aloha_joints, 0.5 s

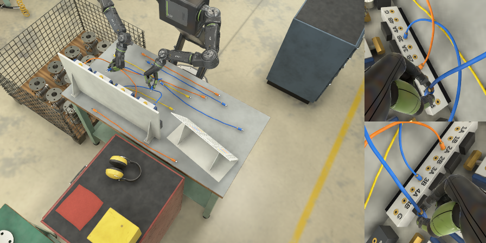R joints 105 35 -119 104 52 -56 -4, 574 -181 979, 54 -59 -60, 38 81 -46, 3, tips 12 33 124, 16 57 126, 7 45 63, -10 43 56, -22 42 51. L joints 90 32 -109 114 33 -64 14, 518 90 935, 60 46 -66, -37 89 28, 3, tips 15 -34 124, 19 -58 126, 7 -45 63, -10 -43 56, -22 -42 51. Torso joints 445. Base. Camera 1391 815 2550, -42 -23 -88, -54 84 3
[1.570, 0.552, -1.910, 1.989, 0.568, -1.110, 0.236, 0.03, 0.015, -0.034, 0.124, 0.019, -0.058, 0.126, 0.007, -0.045, 0.063, -0.010, -0.043, 0.056, -0.022, -0.042, 0.051, 1.835, 0.608, -2.080, 1.820, 0.909, -0.980, -0.070, 0.03, 0.012, 0.033, 0.124, 0.016, 0.057, 0.126, 0.007, 0.045, 0.063, -0.010, 0.043, 0.056, -0.022, 0.042, 0.051, 0.445, 0.000, 0.000, 0.000]

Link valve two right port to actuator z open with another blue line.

[1.584, 0.263, -1.951, 1.515, 0.905, -0.730, -0.211, 0.00, 0.018, -0.054, 0.117, 0.020, -0.037, 0.118, 0.007, -0.045, 0.063, -0.010, -0.043, 0.056, -0.021, -0.042, 0.051, 1.967, 0.746, -2.098, 1.690, 1.404, -0.829, -0.870, 0.00, 0.014, 0.044, 0.121, 0.018, 0.045, 0.122, 0.007, 0.045, 0.063, -0.010, 0.043, 0.056, -0.021, 0.041, 0.052, 0.444, 0.000, 0.000, 0.000]
